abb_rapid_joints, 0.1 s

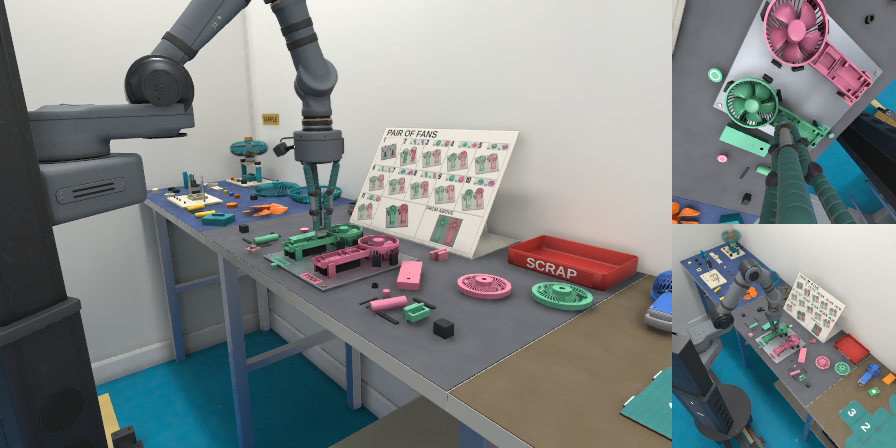R joints 36 4 33 127 -6 23 -1, 413 -282 71, -1 0 -100, -70 -71 0, 12. Torso joints 777. Base. Camera -408 -688 319, 88 40 -26, 40 -91 -3
MoveAbsJ [36.2,3.6,33.3,127.4,-5.8,22.7,-0.9], vmax, fine, tool0;
g_MoveTo 12.1;
Set_torso [776.7];
Set_base [0.0,0.0,0.0];

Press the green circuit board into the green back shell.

MoveAbsJ [36.2,3.5,34.4,127.6,-5.5,21.3,-1.2], vmax, fine, tool0;
g_MoveTo 0.5;
